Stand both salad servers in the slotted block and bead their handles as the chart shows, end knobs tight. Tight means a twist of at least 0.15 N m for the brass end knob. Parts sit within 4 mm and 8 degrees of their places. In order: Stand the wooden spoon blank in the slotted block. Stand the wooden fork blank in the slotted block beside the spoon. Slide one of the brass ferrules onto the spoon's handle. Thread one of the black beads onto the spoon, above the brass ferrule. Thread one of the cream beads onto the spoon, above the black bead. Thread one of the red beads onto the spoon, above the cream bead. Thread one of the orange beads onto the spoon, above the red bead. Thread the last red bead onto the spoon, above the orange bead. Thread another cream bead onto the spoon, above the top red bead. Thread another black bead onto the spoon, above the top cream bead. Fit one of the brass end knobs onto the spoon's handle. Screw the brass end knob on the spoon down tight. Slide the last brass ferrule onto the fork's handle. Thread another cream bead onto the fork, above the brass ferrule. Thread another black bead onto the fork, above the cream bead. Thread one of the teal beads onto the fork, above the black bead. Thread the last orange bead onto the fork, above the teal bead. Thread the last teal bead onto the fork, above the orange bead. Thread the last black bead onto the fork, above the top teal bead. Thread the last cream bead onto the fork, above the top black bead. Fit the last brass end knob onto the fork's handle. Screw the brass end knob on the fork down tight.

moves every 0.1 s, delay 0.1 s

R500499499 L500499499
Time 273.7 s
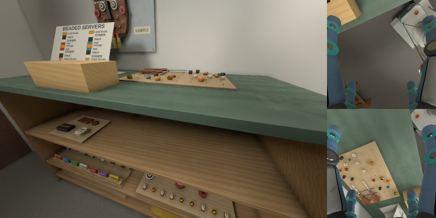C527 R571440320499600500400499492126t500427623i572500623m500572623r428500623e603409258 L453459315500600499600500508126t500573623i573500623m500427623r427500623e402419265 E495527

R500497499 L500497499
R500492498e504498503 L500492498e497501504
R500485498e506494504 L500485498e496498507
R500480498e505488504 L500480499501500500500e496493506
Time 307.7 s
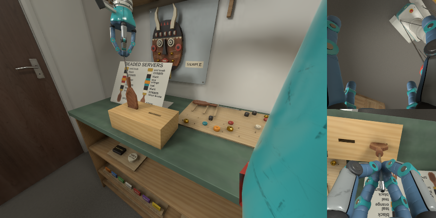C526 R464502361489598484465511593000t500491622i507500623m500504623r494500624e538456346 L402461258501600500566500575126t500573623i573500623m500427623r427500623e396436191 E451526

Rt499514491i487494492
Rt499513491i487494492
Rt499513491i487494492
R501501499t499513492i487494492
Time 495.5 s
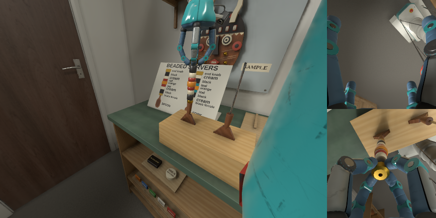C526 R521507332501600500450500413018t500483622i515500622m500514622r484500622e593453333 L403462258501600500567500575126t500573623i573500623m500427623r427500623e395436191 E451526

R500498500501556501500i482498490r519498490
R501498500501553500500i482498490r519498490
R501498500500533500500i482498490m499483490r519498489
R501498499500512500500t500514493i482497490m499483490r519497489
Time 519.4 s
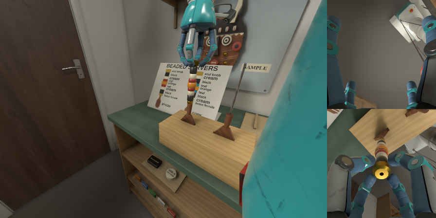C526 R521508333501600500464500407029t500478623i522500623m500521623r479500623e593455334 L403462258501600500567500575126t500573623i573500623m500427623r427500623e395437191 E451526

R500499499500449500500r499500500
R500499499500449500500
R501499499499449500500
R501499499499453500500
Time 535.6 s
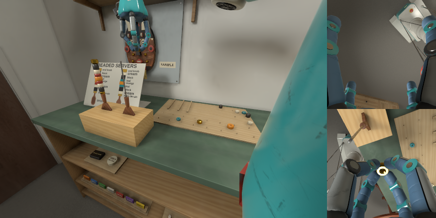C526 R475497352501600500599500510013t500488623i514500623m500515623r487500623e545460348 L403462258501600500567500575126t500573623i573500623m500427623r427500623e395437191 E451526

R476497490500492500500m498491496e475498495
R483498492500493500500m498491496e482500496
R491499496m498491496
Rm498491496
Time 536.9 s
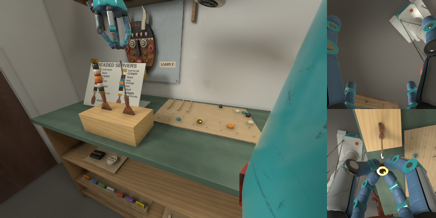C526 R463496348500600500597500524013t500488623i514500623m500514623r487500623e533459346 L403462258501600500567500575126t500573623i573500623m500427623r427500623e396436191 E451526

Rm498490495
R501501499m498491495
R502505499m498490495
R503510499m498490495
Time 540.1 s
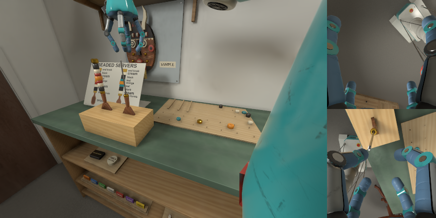C526 R473498350500600500600500506052t500467623i532500624m500532624r468500623e541461348 L403462258501600500567500575126t500573623i573500623m500427623r427500623e396436191 E451526

R561506514500528500500
R558513513500527500500
R547516511499529500500
R534514508499533500500
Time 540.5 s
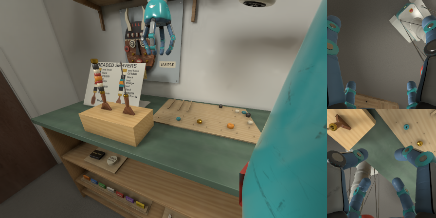C526 R498501356500600500593500464053t500467623i533500624m500533624r467500623e566459347 L403462258501600500567500575126t500573623i573500623m500427623r427500623e395436191 E451526

R532516507500536500500
R541523509500537500500
R550529511500537500500
R553530512500537500500
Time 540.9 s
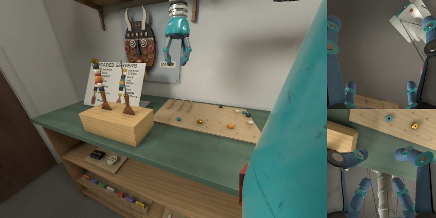C526 R514511360499600500561500421053t500467623i533500624m500533624r467500623e582459342 L402462258501600500567500575126t500573623i573500623m500427623r427500623e396436191 E451526

R552529512500537500500
R552530512500537500500
R552530513500537500500
R553530513500537500500
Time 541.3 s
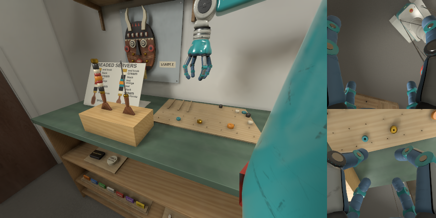C526 R539526366499600500503500400053t500467623i533500624m500533624r467500623e599454329 L403462258501600500567500575126t500573623i573500623m500427623r427500623e395436191 E451526

R552530512500536499500
R552530512500536499500
R552530513500537500500
R552530513500537500500
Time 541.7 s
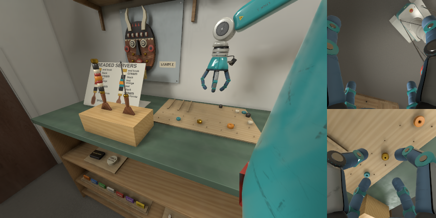C526 R559538371500600500456500410053t500467623i533500624m500533624r467500623e603451325 L403462258501600500567500575126t500573623i573500623m500427623r427500623e395436191 E451526

R552530512500537500500
R552530512500537500500
R549528512500535500500
R546527511500532499500
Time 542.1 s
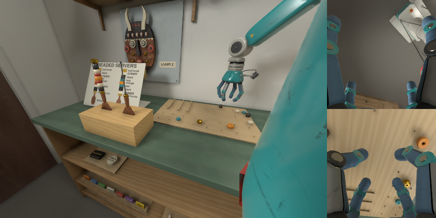C526 R582551376499600499415499447053t500467623i533500624m500533624r467500623e604452324 L403462258501600500567500575126t500573623i573500623m500427623r427500623e395436191 E451526

R541524510500529499500
R535520508500525500500
R528515507500520500500
R521511505500515500500
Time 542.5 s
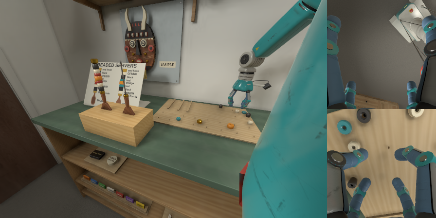C526 R599561381499600499401499486053t500467623i533500624m500533624r467500623e603457328 L403462258501600500567500575126t500573623i573500623m500427623r427500623e395436191 E451526

R514507503501510499500
R506503501
hold
hold
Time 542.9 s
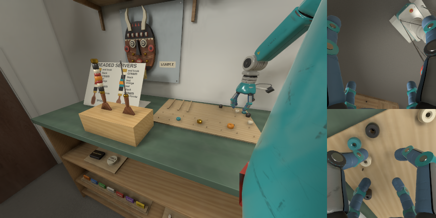C526 R604564382500600500400500498053t500467623i533500624m500533624r467500623e602460329 L403462258501600500567500575126t500573623i573500623m500427623r427500623e395436191 E451526

hold
hold
hold
R500499500
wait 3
R501499501499507501500
R502498504499514501500
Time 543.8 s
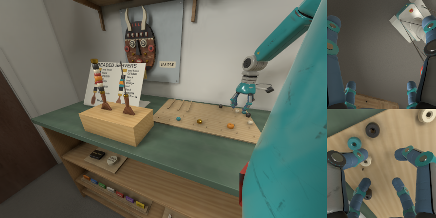C526 R603564382500600500400500497053t500467623i533500624m500533624r467500623e602461329 L403462258501600500567500575126t500573623i573500623m500427623r427500623e395436191 E451526

R503498505500516500500
R502499504500516499500
R502499504500516500500
R502498504500516500500
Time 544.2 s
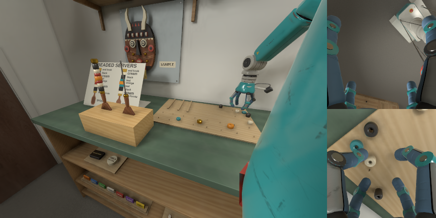C526 R604564384500600500402500520053t500467623i533500624m500533624r467500623e602462330 L403462258501600500567500575126t500573623i573500623m500427623r427500623e395436191 E451526

R503498504500516500500
R502498504500516500500
R502498505500516500500
R502499505500516500500
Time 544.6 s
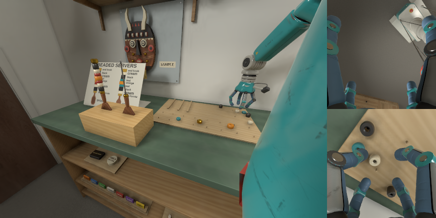C526 R605564386499600500411500545053t500467623i533500624m500533624r467500623e601463331 L403462258501600500567500575126t500573623i573500623m500427623r427500623e395436191 E451526

R502499504500516500500
R502499503500515500500
R502498502500509500500
hold
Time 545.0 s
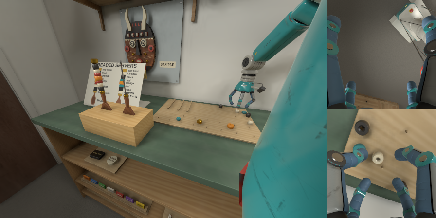C526 R606564388499600500422499563053t500467623i533500624m500533624r467500623e601465332 L403462258501600500567500575126t500573623i573500623m500427623r427500623e395436191 E451526

hold
R500499500500500500500
R500500500t500505500i495500500m500495500r504500500
R502505501500502499500t500506500i494500500m500494500r505500500
R503510501500503499500t500506500
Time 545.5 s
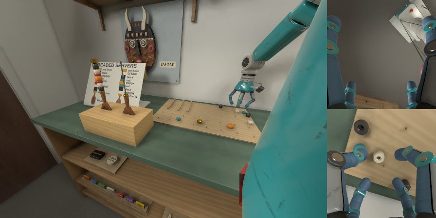C526 R606564388499600500424500565051t500467623i532500624m500532624r468500623e600465332 L403462258501600500567500575126t500573623i573500623m500427623r427500623e395436191 E451526

R503515501500503499500t500506500i494500500m500494500r505500500
R502516501500503500500t500506500i494500500m500494500r505500500
R501514501t500506500i494500500m500494500r505500500
R501511500t500506499i494500499m500494499r505500500
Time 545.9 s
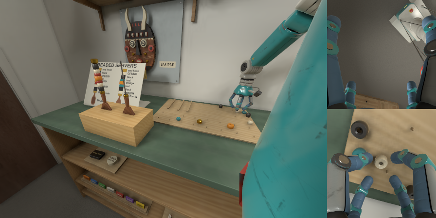C526 R607570389500600500427501568036t500475624i525500624m500525624r473500623e599470334 L403462258501600500567500575126t500573623i573500623m500427623r427500623e395436191 E451526

R501508500t500506499i494500499m500494499r505500500
R500505500t500505500i494500500m500494500r505500500
R500502500t500504500i495500500m500495500r505500500
Rt500504500i495500500m500495500r505500500
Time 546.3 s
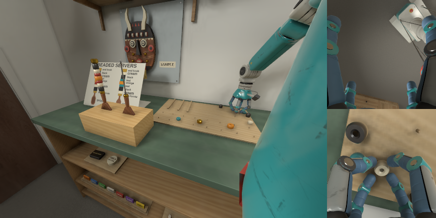C526 R607574389500600500427500569023t500483623i519500623m500519623r479500623e598473335 L403462258501600500567500575126t500573623i573500623m500427623r427500623e395436191 E451526

Rt500505500i495500500m500495500r505500500
Rt500505500i495500500m500497500r505500500
Rt500499500i499500500m500500499r505500500
Rt500502499i497500499m500497499r502500500
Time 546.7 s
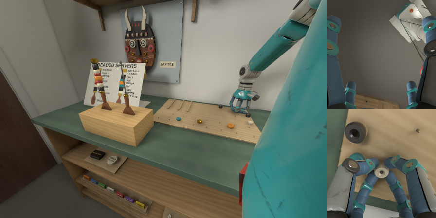C526 R607574389500600500427500569017t500486624i515500624m500516624r484500623e598473335 L403462258501600500567500575126t500573623i573500623m500427623r427500623e395436191 E451526

R500499499t500507496i491500495m500490495r507500496
R500493499t500511495i485500492m500484493r513500493
R500484500t500511494i484500491m500483492r514500492
R497475499i485500492m500484492
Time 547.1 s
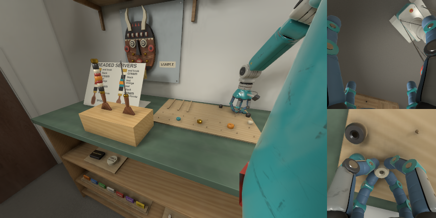C526 R607572389500600500427500569014t500487623i514500623m500515623r485500623e599471334 L403462258501600500567500575126t500573623i573500623m500427623r427500623e395436191 E451526

R492471497
R485472494500496500500t500510495
R479474493500490500500
R471475491500482500500t500508496i488500494m500487494r510500495
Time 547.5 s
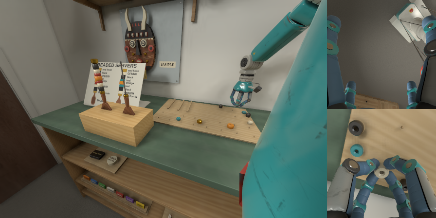C526 R603563388500600500426500567014t500487623i514500623m500515623r486500623e601463332 L403462258501600500567500575126t500573623i573500623m500427623r427500623e395436191 E451526

R464475489500475500500
R455473487500472500500
R450469485500471500500
R448468484500471500500
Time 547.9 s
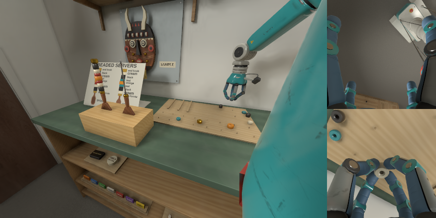C526 R588552383500600500408500539014t500487623i514500623m500515624r485500623e602455327 L403462258501600500567500575126t500573623i573500623m500427623r427500623e395436191 E451526

R447468484500471500500
R447468484499471500500
R447467485499471500500
R447468485500471501500
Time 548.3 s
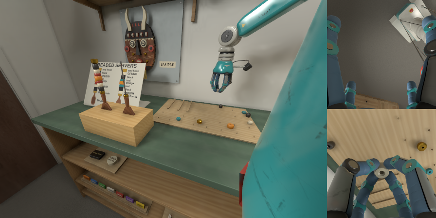C526 R561537376501600500400501490014t500487623i514500623m500515624r485500623e602452326 L403462258501600500567500575126t500573623i573500623m500427623r427500623e395436191 E451526

R447468484500471501500
R447468484500471500500
R447468484499471500500
R447468485499471500500
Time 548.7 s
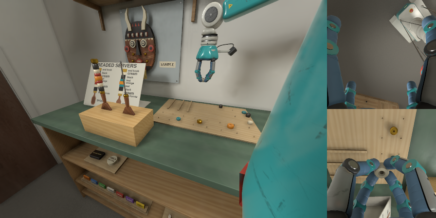C526 R538523369501600501414501449014t500487623i514500623m500515624r485500623e596456332 L403462258501600500567500575126t500573623i573500623m500427623r427500623e395436191 E451526

R448468485500471500500e470508522
R453471486500470500500e468506520
R459475487500468500500
R468481490499466500500
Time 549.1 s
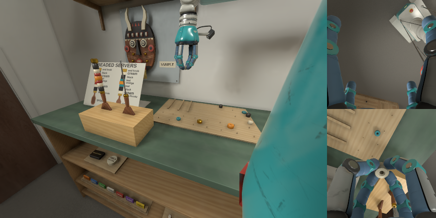C526 R519512364501600501440501420014t500487623i514500623m500515624r485500623e587458339 L403462258501600500567500575126t500573623i573500623m500427623r427500623e396436191 E451526

R473484492499467501500
R465483489500471501500
R454480486500476500500
R447481484500480500500
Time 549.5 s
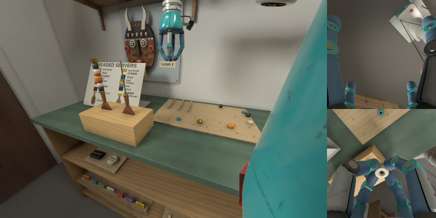C526 R501503359500600500489500401014t500487623i514500623m500515624r485500623e568461346 L403461258501600500567500575126t500573623i573500623m500427623r427500623e395436191 E451526

R445484484500482500500
R448487484500484500500
R454491485500487500500e454493498
R461494487500489501500e463488495
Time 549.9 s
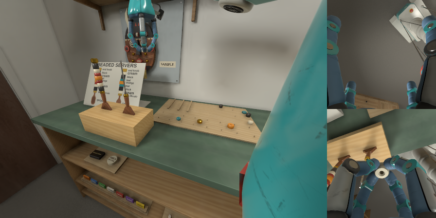C526 R481498353501600500512500401014t500487623i514500623m500515624r485500623e550462348 L403462258501600500567500575126t500573623i573500623m500427623r427500623e396436191 E451526

R468496490501490501500m501486493r511500494
R475498492501491501500
R482499494500493500500
R491499497
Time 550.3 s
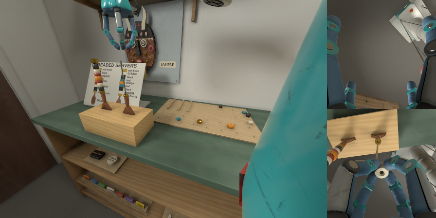C526 R465496348500600500529500404014t500487623i514500623m500515623r486500623e534459346 L403462258501600500567500575126t500573623i573500623m500427623r427500623e396436191 E451526

R498498499
R501498499500500501500
hold
R501500499
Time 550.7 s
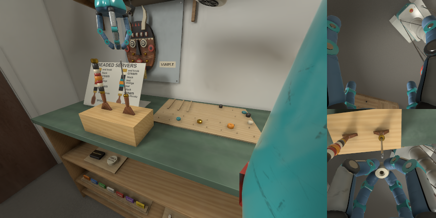C526 R463496348500600500531500405014t500487623i514500623m500515623r486500623e533459346 L403462258501600500567500575126t500573623i573500623m500427623r427500623e396436191 E451526

R501503499
R502507499
R502511499
R501513499
